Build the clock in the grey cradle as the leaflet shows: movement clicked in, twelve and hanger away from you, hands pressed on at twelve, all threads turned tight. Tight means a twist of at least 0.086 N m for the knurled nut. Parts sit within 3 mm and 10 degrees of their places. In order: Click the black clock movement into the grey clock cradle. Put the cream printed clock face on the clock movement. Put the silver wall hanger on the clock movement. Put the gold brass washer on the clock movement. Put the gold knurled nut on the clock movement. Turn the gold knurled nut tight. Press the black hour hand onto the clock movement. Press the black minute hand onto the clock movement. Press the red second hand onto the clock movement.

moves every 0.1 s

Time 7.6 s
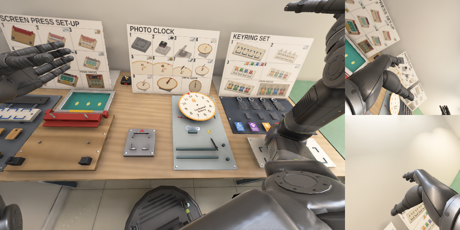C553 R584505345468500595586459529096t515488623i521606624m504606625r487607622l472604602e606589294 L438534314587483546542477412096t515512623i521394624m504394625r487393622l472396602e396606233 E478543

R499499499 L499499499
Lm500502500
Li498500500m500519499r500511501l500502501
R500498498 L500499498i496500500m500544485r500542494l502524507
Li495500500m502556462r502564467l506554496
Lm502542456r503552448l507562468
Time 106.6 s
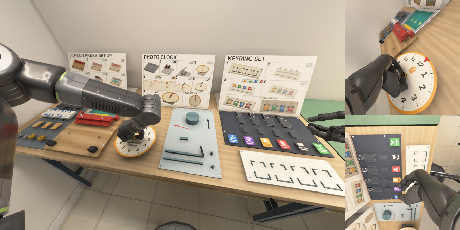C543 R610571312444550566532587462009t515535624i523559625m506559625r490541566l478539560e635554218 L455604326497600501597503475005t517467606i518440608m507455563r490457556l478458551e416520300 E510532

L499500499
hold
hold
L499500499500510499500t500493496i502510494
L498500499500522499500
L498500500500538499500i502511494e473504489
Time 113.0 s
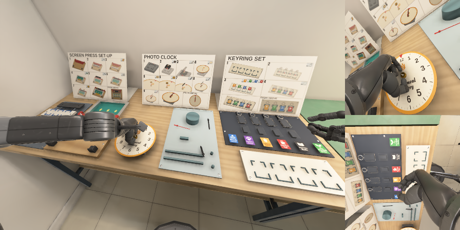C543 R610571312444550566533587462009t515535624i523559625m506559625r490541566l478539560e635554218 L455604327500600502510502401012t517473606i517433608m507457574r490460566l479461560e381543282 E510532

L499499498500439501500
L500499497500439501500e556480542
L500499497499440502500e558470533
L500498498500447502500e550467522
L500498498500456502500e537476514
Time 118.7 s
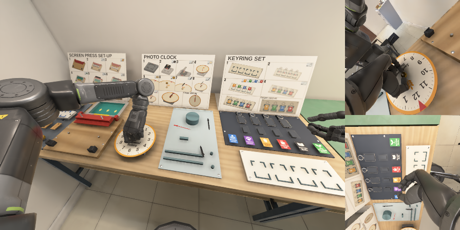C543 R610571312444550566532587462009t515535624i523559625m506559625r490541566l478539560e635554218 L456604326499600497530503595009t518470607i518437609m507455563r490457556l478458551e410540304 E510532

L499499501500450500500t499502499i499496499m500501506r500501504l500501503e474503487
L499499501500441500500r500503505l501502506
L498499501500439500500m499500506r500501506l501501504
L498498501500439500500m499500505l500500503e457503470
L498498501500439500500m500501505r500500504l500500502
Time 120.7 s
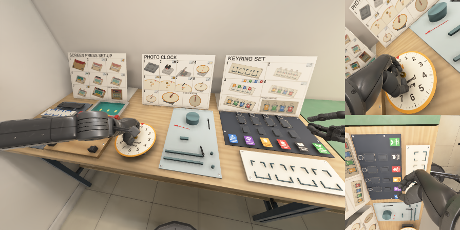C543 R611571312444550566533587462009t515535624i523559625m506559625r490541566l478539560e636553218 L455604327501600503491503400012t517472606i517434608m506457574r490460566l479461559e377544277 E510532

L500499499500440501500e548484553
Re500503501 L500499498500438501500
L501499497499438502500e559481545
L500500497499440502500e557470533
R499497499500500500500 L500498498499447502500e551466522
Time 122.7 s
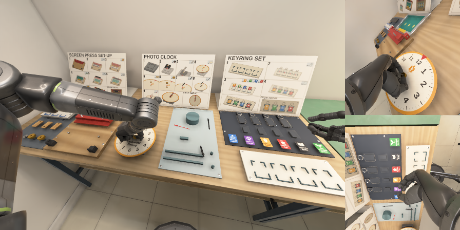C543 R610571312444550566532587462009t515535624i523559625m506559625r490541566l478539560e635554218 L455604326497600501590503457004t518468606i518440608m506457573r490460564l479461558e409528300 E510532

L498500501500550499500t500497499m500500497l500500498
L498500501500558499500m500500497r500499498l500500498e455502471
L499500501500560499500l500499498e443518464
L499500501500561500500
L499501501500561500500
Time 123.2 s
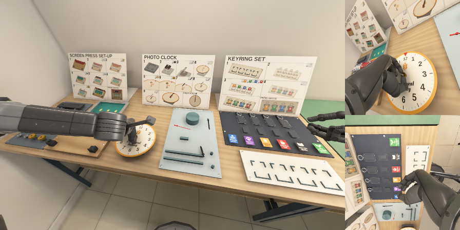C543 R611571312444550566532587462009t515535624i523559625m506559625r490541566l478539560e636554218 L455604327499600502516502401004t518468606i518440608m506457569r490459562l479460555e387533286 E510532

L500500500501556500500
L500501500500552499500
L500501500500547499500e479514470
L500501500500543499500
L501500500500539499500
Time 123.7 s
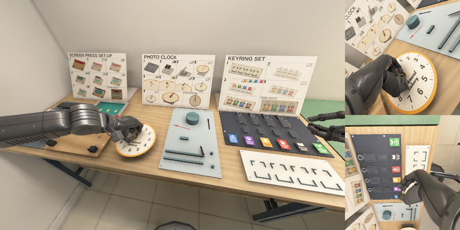C543 R611571312444550566532587462009t515535624i523559625m506559625r490541566l478539560e636554218 L455604327501600502439502421004t518467606i518440608m506457569r490459562l479460555e373541269 E510532

L501500500500538499500e496511497
L500500500500538499500t500497498m500500499r499500499e499515503
Re499503501 L500500500499538499500e502517509
L501500499499540500500e507515515
L501500499499546499500e512515523
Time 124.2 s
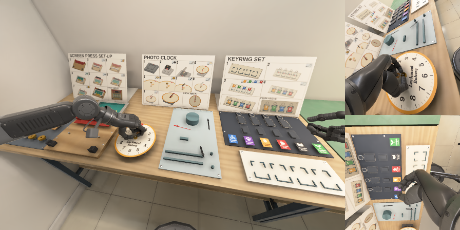C543 R611571313444550566532587462009t515535624i523559625m506559625r490541566l478539560e635555219 L456604328502600501404502474004t518467606i518440608m506457568r490459561l478460555e373548272 E510532

L501500499500551499500t499496498i501507497r500500499l500500499
L502500498500556499500t499495498m500499499r500500498
L502500498500558500500i502508496m500499498r500499498l501499498e533500541
L501500498499560500500t500494497i502509496r500499498
L501500497499561500500
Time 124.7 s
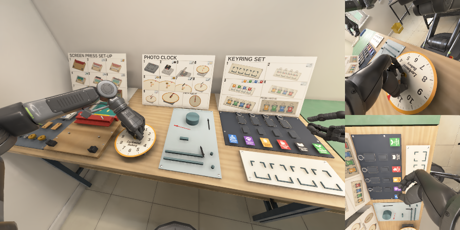C543 R611571312444550566532587462009t515535624i523559625m506559625r490541566l478539560e635555219 L457604327502600499422503563004t517467606i519440608m506456566r490458559l479459553e385550288 E510532

L500500497499561500500t500493496i501510495m500500498r500499498l500500499e544497538
L500500497500561500500e544491533
L499500497500561500500t501492496i502511494m500500497r500499498l500500498
L499500497500560501500e539486521
L499500497500553501500e534476515
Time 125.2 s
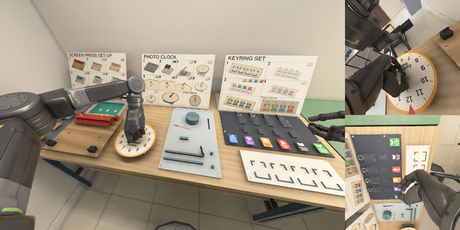C543 R610571312444550566532587462009t515535624i523559625m506559625r490541566l478539560e635555218 L457604326500600497511503599004t518467606i519440608m506456563r490457557l478459551e404547302 E510532

L499500498500543501500
L498500499500526501500e515488505
hold
hold
L499500499500501500500
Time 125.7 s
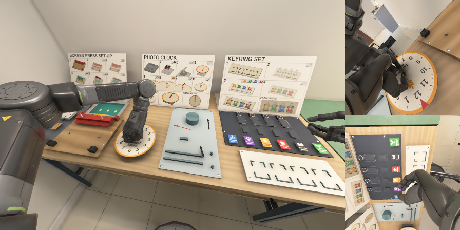C543 R610571312444550566532587462009t515535624i523559625m506559625r490541566l478539560e635555219 L456604326499600497541503591004t518467606i519441609m506456563r490457557l478459551e411541305 E510532

hold
L499500499500500500500
Lt500495498i500506497
Lt500499500i500501500
L499500499500499500500t500501500i500499500
L499500499500498500500t500502500i500498500
L499500499500494500500t500503501i500497500
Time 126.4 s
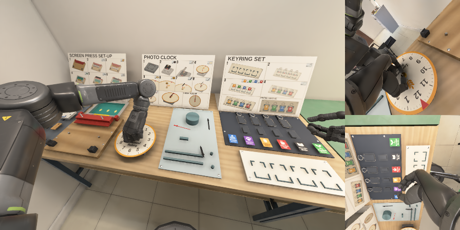C543 R610571312444550566532587462009t515535624i523559625m506559625r490541566l478539560e635555219 L456604326499600497541503591006t518468606i519440608m506456563r490457557l478459551e411541305 E510532

L499500500501486500500t500504501i500497500
L499499500501474500500t500505501i500495500m500501504r500502502l500501502
L499499501500458500500t500502499i499496499m500501507r500502504l500502505e481503491
L499499501500446500500m500501508r500503505
L499499501500440500500m500500506r500501506e464502479
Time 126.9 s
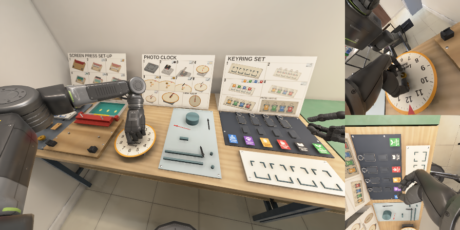C543 R610571312444550566532587462009t515535624i523559625m506559625r490541566l478539560e635555218 L457604326500600497491503600012t518473606i518434608m506457569r490459560l478461555e404543302 E510532

L499499501500439500500m500500504l501500502
L498498501500439499500r500499503l501500502e457501468
L498498501500439499500m500500502r500500502
L498498500500439499500l500500502
L498499500500440500500r500500501e462500458
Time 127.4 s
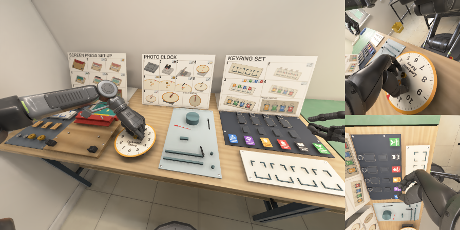C543 R611571312444550566532587462009t515535624i523559625m506559625r490541566l478539560e635555218 L456604327502600498411502545012t518472606i518434608m506457574r490460565l479461558e384544286 E510532

L498499500501442500500
L498499499501445500500
L499499499501451499500
Re500500502 L499499499501457499500l501500501e487497477
L499499499501461500500e491499485
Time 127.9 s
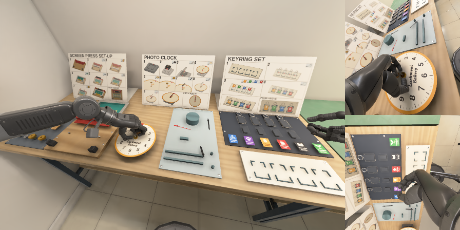C543 R611571313444550566532587462009t515535624i523559625m506559625r490541566l478539560e636555219 L456605328502600501408502461012t518472606i518434608m506457574r490460566l478461559e373544271 E510532

L499499498500461500500e493506490
Re500499499 L499498498500461500500e496512495
Re500498498 L499499498500460500500e500512503
L499498499501457500500
L499499499501453500500
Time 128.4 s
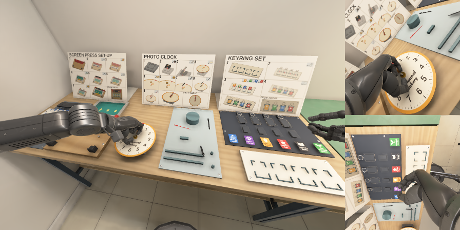C543 R611571312444550566533587462009t515535624i523559625m506559625r490541566l478539560e636554219 L455604327501600502452502412012t518472606i518434608m506457574r490460566l479461560e372547270 E510532

L499499500501449500500
L499499499500444501500
L500499498500441501500e546484553
L500499498500439501500
L500499498500439501500e556485546
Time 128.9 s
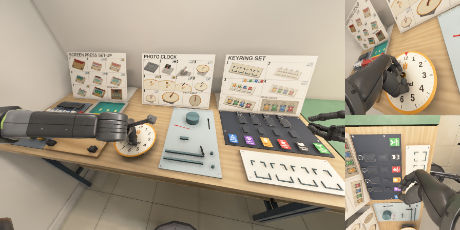C543 R610571312444550566532587462009t515535624i523559625m506559625r490541566l478539560e635554218 L455604326500600503541502409012t518472606i518434608m506457574r490460566l479461560e388542290 E510532

L500500497499439501500e557475537
L501499497499444502500e556464527
L500498498499452502500e545468517
L499498499499466501500e530480510
L499498499500483501500
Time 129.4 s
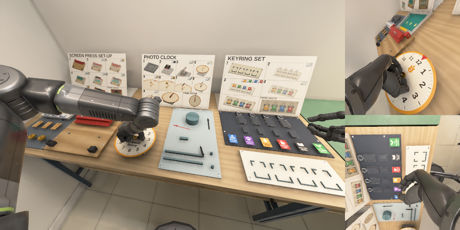C543 R610571312444550566532587462009t515535624i523559625m506559625r490541566l478539560e635554218 L455604326497600501595503470012t518472606i518434608m506457574r490460566l479461560e409531301 E510532

hold
L499499499499499500500
hold
hold
Lt500497500i500503500
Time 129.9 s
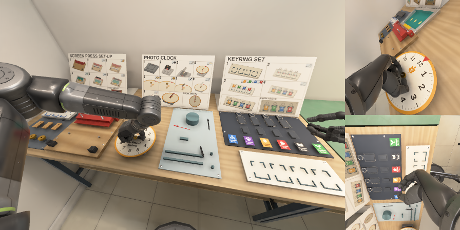C543 R611572312444550566532587462009t515535624i523559625m506559625r490541566l478539560e635554218 L455605326497600500597503475012t518472606i518434608m506457574r490460566l479461560e411530302 E510532

L498499499500501500500t500495500i500505500
hold
L499499499501501500500i501505500
L499499499501502500500t500502500i501505500
L499500500500503500500t500503500i501505500
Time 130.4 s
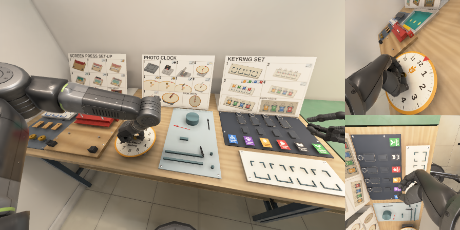C543 R611572312444550566532587462009t515535624i523559625m506559625r490541566l478539560e635554218 L455604326497600501596503473006t518469606i518440608m507457574r490460566l479461560e411530302 E510532

L499500500500509500500t500500499i500502499
L499500500500519500500t500497499i500503498m500500498r500500498l500500498
L499500500500536499500i500502498m500500497r500500497e478496487
L498499500500550499500t500496499i501504498m500500497l500500497
L498500500500558500500m500500497r500500497e455500471
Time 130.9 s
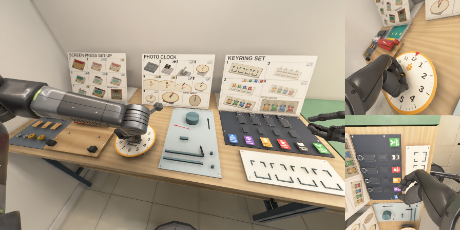C543 R610571312444550566532587462009t515535624i523559625m506559625r490541566l478539560e635554218 L455604326498600502576503435004t518468606i518440608m507457572r490460564l479461558e402529297 E510532

L499500501500560500500i501505498r500499498l500499498e448514465
L499500501500560500500m500499498r500499498
L499500501500560499500t500497498i501506497m500499498r500499498l500499498
L499500501500556499500
L500500500500553499500t500495498i501507497m500500498r500499498
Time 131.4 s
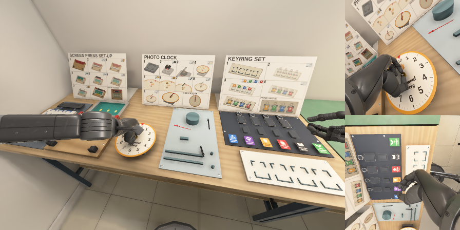C543 R611571312444550566532587462009t515535624i523559625m506559625r490541566l478539560e636554219 L455604327500600502479502402005t518467606i518440608m507456568r490459560l478460555e378538277 E510532

L500500500500548499500
L500500500500542499500t500494497i502509496m500500497r500499498l500499498
L500500500500539499500
L501500500500538499500t500493496i502510495m500499497r499500498l500499498
L501500500501539499500e500508504
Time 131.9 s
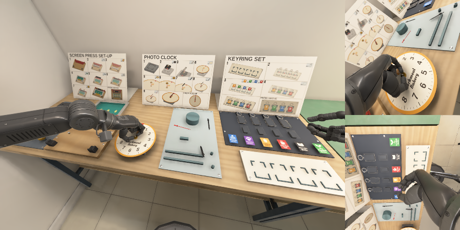C543 R611571312444550566532587462009t515535624i523559625m506559625r490541566l478539560e636554219 L456604327502600501421502438005t518467606i519440608m507455564r490458558l478459552e372543269 E510532

Re500502500 L501500500501539500500t500492496r500499498l500500499e503514509
L501500499500541500500e506517514
L501500499500545500500e512518523
L501500499500550499500
L501500499500556499500
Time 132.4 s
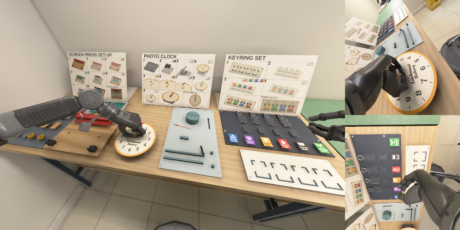C543 R611570312444550566532587462009t515535624i523559625m506559625r490541566l478539560e635554218 L456603327503600500400503508005t518467606i519440608m507455564r490457556l478459552e376549276 E510532

L502500498500559500500
L501500498500561500500e539500543
L501500497500562500500
L501500497500562500500e545495538
L500500497500562501500
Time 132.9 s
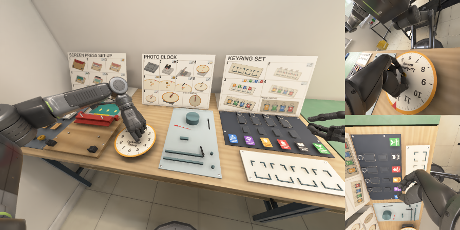C543 R611571312444550566532587462009t515535624i523559625m506559625r490541566l478539560e635554218 L457604327502600498453503588005t518467606i519440608m507455564r490457556l478459552e393551295 E510532

L500500497500562501500e543492528
L500500497500561501500e541484523
L499500497500553501500e534476516
L499500498500543502500e527476510
L499499498500527502500
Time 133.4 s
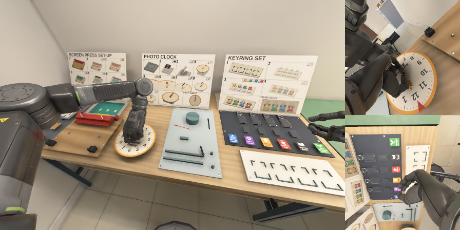C543 R610571312444550566532587462009t515535624i523559625m506559625r490541566l478539560e635554218 L456604326499600497537503593005t519467606i519440608m507455564r490457556l478459552e409543304 E510532

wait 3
L499500499t500496498i501506497m500500499
Lt500499500i500501500m500500499
L499500499501499500500t500501500i500499500m500500501
L499500499501497500500t500502500i500498500m500500501
L499500500500490500500t500503501i500497500e499497499
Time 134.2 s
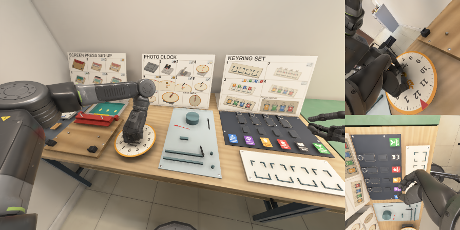C543 R610571312444550566532587462009t515535624i523559625m506559625r490541566l478539560e635554218 L457604326499600497540503592006t519468606i519439608m507455564r490457556l478459552e411541305 E510532

L499499500500480501500t500504501i500497500
L499498501501464501500t499505500i499496500
L498499500500450500500t499502500i499496500m500501504r500500503l500501503
L498499501500441500500m500501507r500502506e465505481
L498499501500439500500t499499500m500501507r500501504
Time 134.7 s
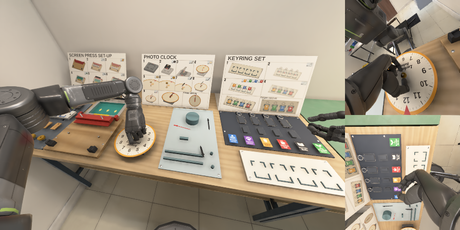C543 R610571312444550566532587462009t515535624i523559625m506559625r490541566l478539560e635554218 L457604326500600497479503598013t518473607i518434608m507456568r490457559l478460554e402543300 E510532

L499498501500439500500m500500505r500502505l501502503e459501471
L498499501500440499500m500500504r500502504l501502503
L498499501501439499500l501501503e457499460
L497499500501440500500i500501499r500500502
L498498500500441500500r500500502l500500502
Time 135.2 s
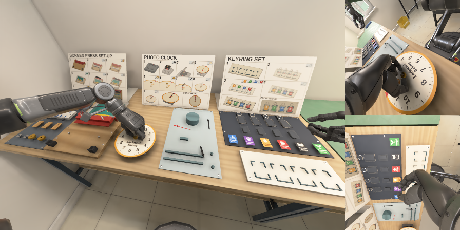C543 R611571312444550566532587462009t515535624i523559625m506559625r490541566l478539560e636554218 L456605327502600499406502533012t517472606i518434608m507456574r490460565l479461558e382543284 E510532

L498499499500445499500
Re500500502 L499499499501451499500e479498469
L499499499501457500500l500499501
L499498499501461500500
L499499498500462500500e492505488
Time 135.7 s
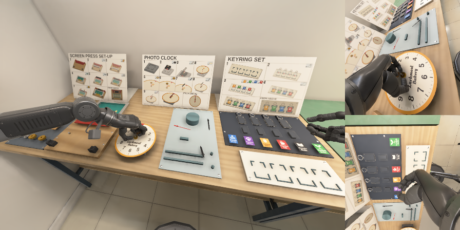C543 R611572313444550566532587462009t515535624i523559625m506559625r490541566l478539560e636554219 L456605328502600501410502455012t517472606i518434607m507456574r490460566l478461560e373543270 E510532

L499499498500462500500
Re500501499 L499499499500462500500e498512499
L499498499501461500500
L498500499501457500500
L499498499501455500500
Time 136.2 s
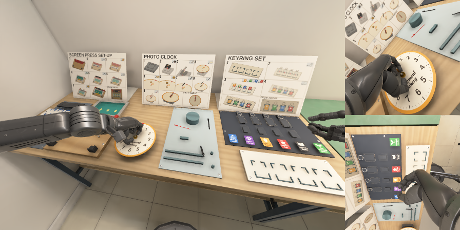C543 R611571312444550566533587462009t515535624i523559625m506559625r490541566l478539560e636554218 L455604327501600502456502410012t517472606i518434607m507456574r490460566l478461560e373546270 E510532

L500499499500449500500
L500499499500444500500
L499499498500441501500
L499499498500439501500e554489551
L500499497499439502500e556484545
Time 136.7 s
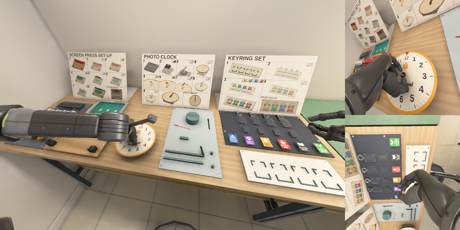C543 R610571312444550566532587462009t515535624i523559625m506559625r490541566l478539560e635554218 L455604326500600503544502410012t517472606i518434607m507456574r490460566l478461560e389541290 E510532

Re500501501 L501499498499438502500e559474537
L501498497499445502500e552469525
L500499498500453502500e541474516
L499498499500470501500e525484508
hold
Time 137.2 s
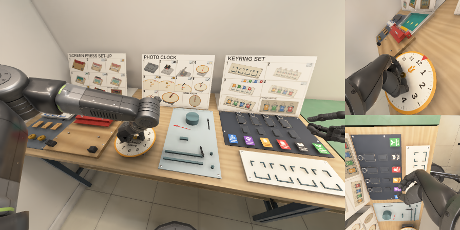C543 R610571312444550566532587462009t515535624i523559625m506559625r490541566l478539560e635554218 L455604326497600502596503472012t517472606i518434607m507456574r490460566l478461560e410531302 E510532

L498499499499496500500
L499499499
hold
Lt500496500i500503500
L499499499500501500500t500495500i500505500
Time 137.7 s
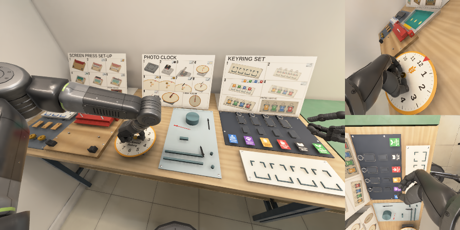C543 R610571312444550566532587462009t515535624i523559625m506559625r490541566l478539560e635554218 L455604326497600501597503475011t517472607i518435607m507456574r490460566l478461560e411530302 E510532

hold
Li500505500
L499499500500501500500t500503500i501505501
L499500500500502500500t500503500i500501500
L499500499500504499500t501498498i501503498m500500499r500500499l501500499
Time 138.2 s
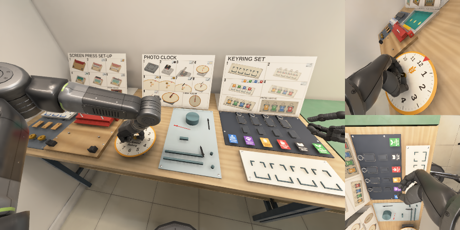C543 R610571312444550566532587462009t515535624i523559625m506559625r490541566l478539560e635554218 L455604326497600501596503473007t517470607i518440609m507456574r490460566l478461560e411530302 E510532

L499500499500511499500m500500497r500500497l501500498
L499499500500522500500t500496498i500504498l500500497
L498499501500539500500t500497499m500500497r500500497e478495486
L498500501500552500500i501505498m500500498l500500498
L498500501500558499500t500497499m500500498r500499498l500499498e452503469
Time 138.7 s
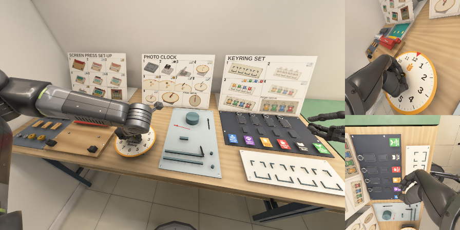C543 R610571312444550566532587462009t515535624i523559625m506559625r490541566l478539560e635554218 L455604326498600502573503432005t518468606i518440608m507456570r491460563l479461557e402529297 E510532

L499500501500560499500t500496499i501506498m500500498
L499500501500560499500t500496498i501506497m500500497r499499498l500499498e441527455
L499501501500560499500
L499501500501555499500r500499498
L500501500501551500500e470518462
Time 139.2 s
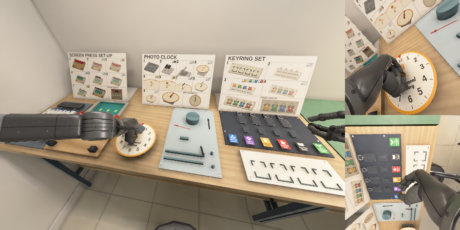C543 R611571312444550566532587462009t515535624i523559625m506559625r490541566l478539560e636554219 L455604327500600502484502401004t518467606i518440608m507456567r490459560l478459554e377539276 E510532

L500501500500546500500t500495498i502508497m500500499r500499498l500500499
L501500500500542499500
L501500500500539499500t500494497i502509496m500500498r500499498l500500499
L501501500500538499500
Re500500499 L501501499499538499500t500492496i501510495m500499498r500499498l501499498e501511504
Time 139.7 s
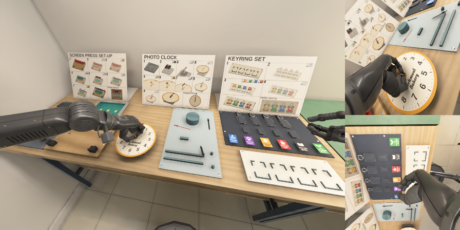C543 R611571312444550566532587462009t515535624i523559625m506559625r490541566l478539560e636554219 L456604328501600502423503436004t518467606i519440608m507456565r490458558l478459553e372543269 E510532

Re500500499 L501500499499538499500e503516510
L501500499499541499500e508520517
L501500499499547500500
L501500499499552499500e520512532
L501500499499556499500
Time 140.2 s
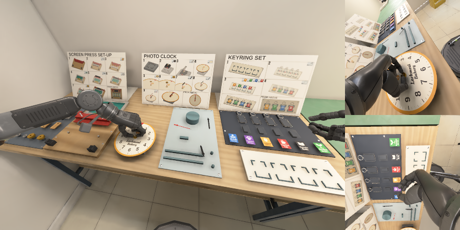C543 R610570312444550566532587462009t515535624i523559625m506559625r490541566l478539560e635553218 L456604327502600501400502504005t518467606i518440608m507455564r490457556l479458551e376549277 E510532

L501500498499558499500
L501500498499561500500e540501543
L501500497499561500500
L501500497499561500500e545493537
L500500497499561500500
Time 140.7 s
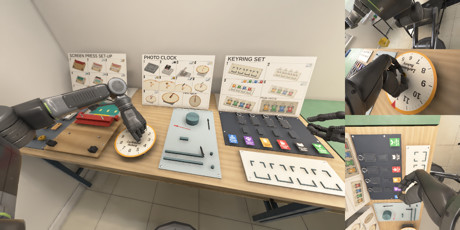C543 R611571312444550566532587462009t515535624i523559625m506559625r490541566l478539560e635554218 L457605327502600499448502586005t518467606i518440608m507455564r490457556l479458551e394551296 E510532

L500500497499561501500e542493527
L499500497499558501500e538485521
L499500497499552501500e532476514
L499500498499540501500e524476508
L499500498499523501500
